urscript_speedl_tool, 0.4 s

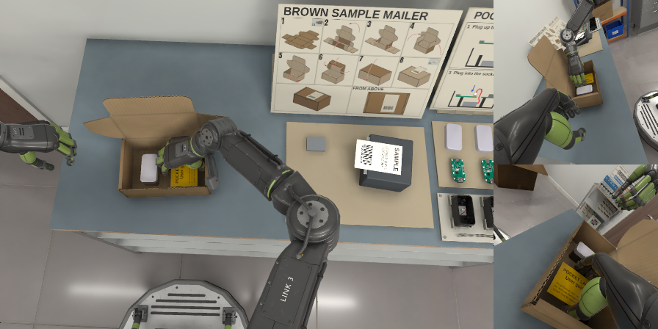R -166 989 308, -1 100 1, -100 -1 -5, 75, tips 13 2 124, 21 95 126, 4 90 125, -13 91 122, -27 90 109. L -424 845 278, 7 98 -16, -93 1 -38, 28, tips 15 -25 124, 21 -68 125, 4 -68 125, -12 -69 122, -27 -71 109. Base. Camera 1014, 0 95 31, 100 0 0

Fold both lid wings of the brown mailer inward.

speedl(in_tool([0.000, 0.002, -0.125, 0.00, 0.00, 0.00]), a=5) # right
rq_move(52) # right
set_thumb([0.000, 0.000, 0.000]) # right
set_index([0.000, 0.005, -0.002]) # right
set_middle([0.000, 0.000, 0.000]) # right
set_ring([0.000, 0.000, 0.000]) # right
set_little([0.000, 0.000, 0.000]) # right
speedl(in_tool([0.000, 0.000, 0.000, 0.00, 0.00, 0.00]), a=5) # left
rq_move(180) # left
set_thumb([0.000, 0.000, 0.000]) # left
set_index([0.000, 0.000, 0.000]) # left
set_middle([0.000, 0.000, 0.000]) # left
set_ring([0.000, 0.000, 0.000]) # left
set_little([0.000, 0.000, 0.000]) # left
set_base([0.000, 0.000, 0.000])
